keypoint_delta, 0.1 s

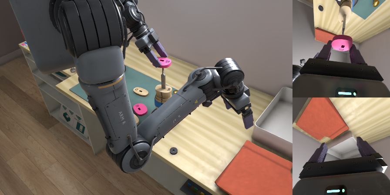R 269 661 647, 32 94 12, -37 0 93, 94. L 15 603 928, 52 82 -24, 42 0 91, 57. Base. Camera 948, -5 65 75, 100 7 0

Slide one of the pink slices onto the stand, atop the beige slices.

R500500500499500500499500500 L503501495496500489503500507 B500500500
